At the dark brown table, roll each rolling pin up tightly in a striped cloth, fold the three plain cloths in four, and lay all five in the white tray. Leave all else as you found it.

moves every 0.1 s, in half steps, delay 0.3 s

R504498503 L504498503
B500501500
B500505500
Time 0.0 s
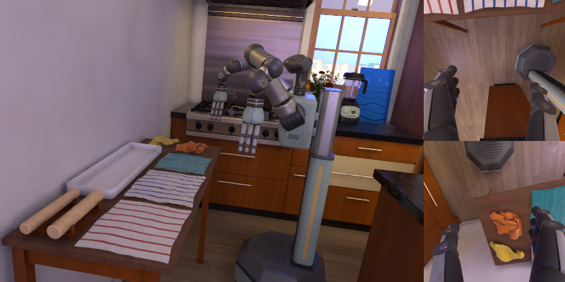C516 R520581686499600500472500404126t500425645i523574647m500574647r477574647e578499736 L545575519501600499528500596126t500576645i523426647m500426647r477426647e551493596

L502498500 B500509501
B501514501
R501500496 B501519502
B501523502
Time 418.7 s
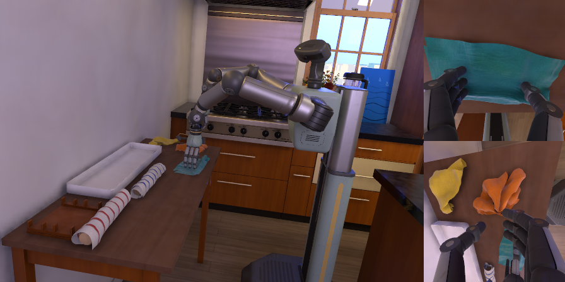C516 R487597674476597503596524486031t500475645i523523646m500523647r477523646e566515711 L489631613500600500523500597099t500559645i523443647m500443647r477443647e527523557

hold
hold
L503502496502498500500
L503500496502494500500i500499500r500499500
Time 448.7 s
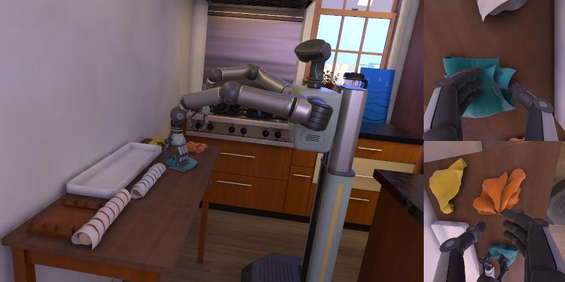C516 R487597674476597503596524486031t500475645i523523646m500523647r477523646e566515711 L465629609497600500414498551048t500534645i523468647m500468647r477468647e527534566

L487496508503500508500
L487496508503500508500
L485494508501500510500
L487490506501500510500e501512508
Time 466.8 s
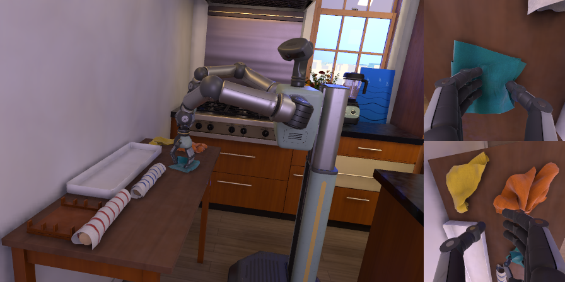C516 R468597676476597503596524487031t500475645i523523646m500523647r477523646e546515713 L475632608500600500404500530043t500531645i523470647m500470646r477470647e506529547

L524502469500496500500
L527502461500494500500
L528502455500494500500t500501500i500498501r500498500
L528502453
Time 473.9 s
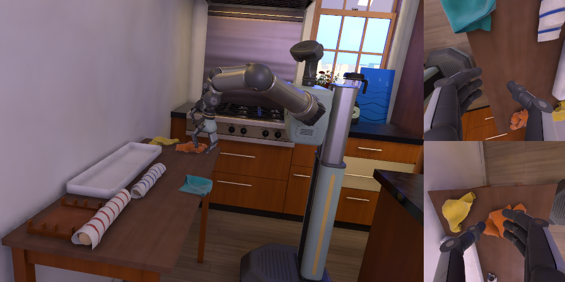C516 R488597700476597503596524487031t500475645i523523646m500523647r477523646e566515738 L499603589491599509410488541044t500532645i523470646m500470647r477470646e545513522

L479504536506520501500t500495500i500504500r500504500
L481504534506520501500t500498500i500501500r500501500
L481504536506520503500t500495499i500502500m500503500r500503500
L479504538506520503500t500499500i500502500m500501500r500501500
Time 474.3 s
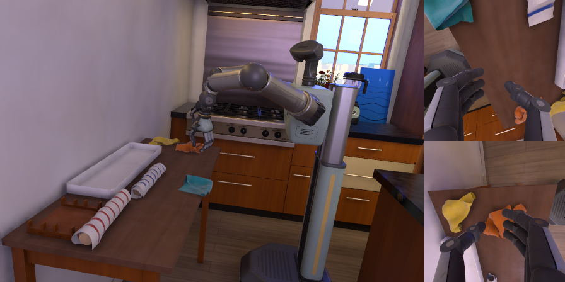C516 R488597701476597503596524487031t500475645i523523646m500523647r477523646e566515738 L494604597492599513417486554033t500527645i523474646m500476647r477475646e541514528

L479506540506522503500t500497499i500501500m500502499r500502500
L479506540506522503500t500500501i500501500m500499500r500501500
L479508540506522503500m500499500
L479506540508522503500
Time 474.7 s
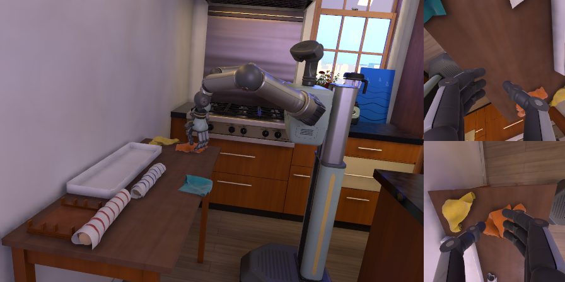C516 R488597701476597503596524487031t500475645i523523646m500523647r477523646e566515739 L489605605494598519427483566029t500524645i523476646m500478647r477477646e538515534

L480508542508522503500
L478508543508524503500r500499500
L476508545510526503500
L476508547509526505500
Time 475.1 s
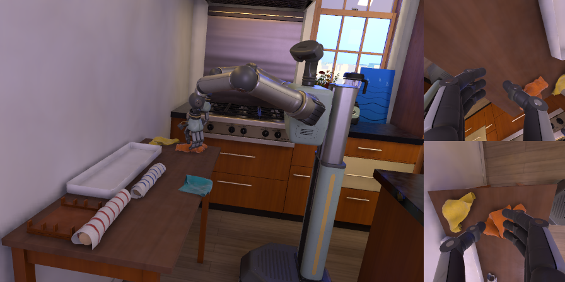C516 R488597701476597503596524487031t500475645i523523646m500523647r477523646e566515739 L484607615496597524439478576030t500525645i523477646m500477646r477478646e534517540

L473510551511530506500e484512546
L470512555513532506500
L468512556515534508500
L468514558515534510500
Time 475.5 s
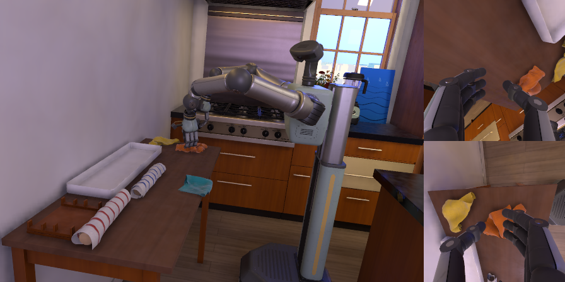C516 R488597701476597503596524487031t500475645i523523646m500523647r477523646e566515739 L478610625499595532457471585030t500525645i523477646m500477646r477477646e531520549

L468514558517532510500
L470514557517532510500
L472516555515530510500
L476518555515526510500
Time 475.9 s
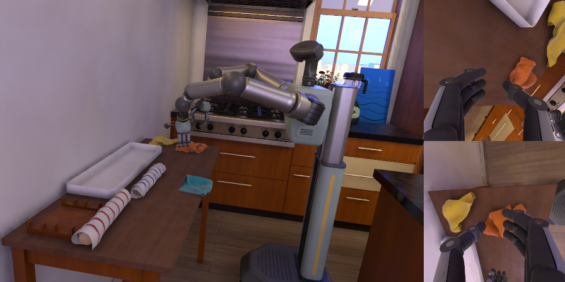C516 R488597701476597503596524487031t500475645i523523646m500523647r477523646e566515739 L471613639503591542482459589030t500525645i523477646m500477646r477477646e527525560

L479518552515522510500
L484518544511518510500
L491518539507514507500
L497520536505508505500
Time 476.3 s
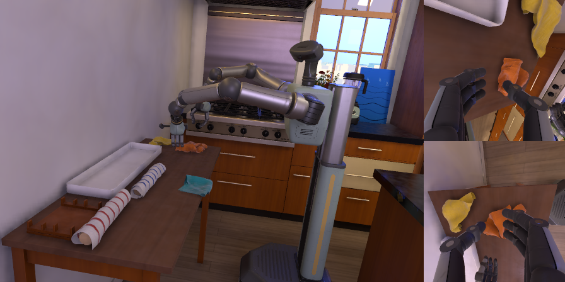C516 R488597701476597503596524487031t500475645i523523646m500523647r477523646e567515739 L465617651507586551504449586030t500525645i523477646m500477646r477477646e525532572

L502520529
L505522525
L505522521
L508526519
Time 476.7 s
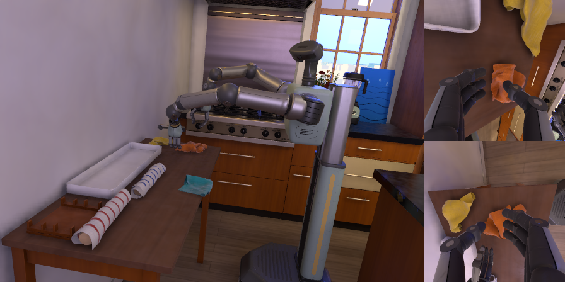C516 R488597701476597503596524487031t500475645i523523646m500523647r477523646e567515739 L464622660508584554512446583030t500525645i523477646m500477646r477477646e525538580

L506528517
L504526513
L505514507
hold
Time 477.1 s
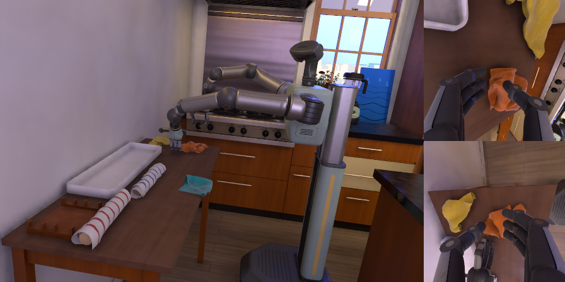C516 R488597701476597503596524487031t500475645i523523646m500523647r477523646e567515739 L464628664508584554512446583030t500525645i523477646m500477646r477477646e526543585

hold
hold
hold
hold
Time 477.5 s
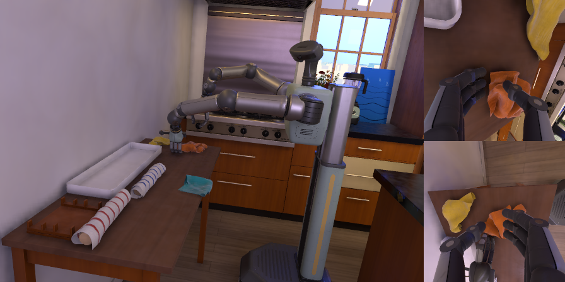C516 R488597701476597503596524487031t500475645i523523646m500523647r477523646e567515739 L464630666507584554512446583030t500525645i523477646m500477646r477477646e526544586

hold
L504498497
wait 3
L502500498
L504502503
L505502509
L506502513
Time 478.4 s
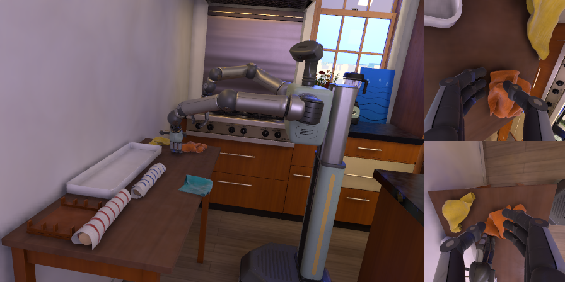C516 R488597701476597503596524487031t500475645i523523646m500523647r477523646e567515739 L464630666507584554512446583030t500525645i523477646m500477646r477477646e526544586

L508502515
L506500517r500500501
L506500517i500500501
L506502517
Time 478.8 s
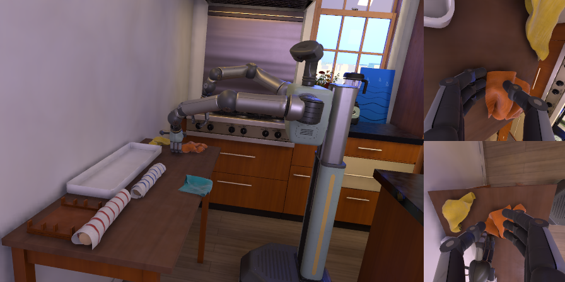C516 R488597701476597503596524487031t500475645i523523646m500523647r477523646e566515739 L465630668507584554512446583029t500525645i523477646m500477646r477477646e527545589

L506502515
L506500513
L505500507m500499501
Lr500498500
